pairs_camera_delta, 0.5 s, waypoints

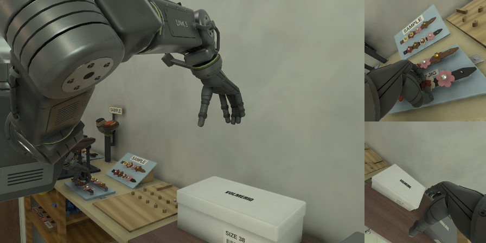R 76 -2 619, -3 99 13, 73 -7 68, 81, tips 13 -10 103, 18 89 104, 3 90 105, -11 90 102, -24 88 86. L -455 295 1269, 6 100 7, -51 9 -86, 7, tips 15 -25 91, 15 -52 90, 6 -37 55, -9 -35 49, -18 -34 45. Base. Camera 494, 2 -99 -13

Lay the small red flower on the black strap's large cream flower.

R: position x=+0 y=+0 z=+0 rotation rx=+0.0 ry=+0.0 rz=+0.1 | L: position x=+0 y=+1 z=+0 grip=+4 thumb thumb_x=+0 thumb_y=+4 thumb_z=+0 index index_x=+0 index_y=-3 index_z=+0 middle middle_x=+0 middle_y=+0 middle_z=+1 ring ring_x=+1 ring_y=+0 ring_z=+1 little little_x=+0 little_y=+0 little_z=+1 | base forward=+0 left=+0 turn_left=+0.0
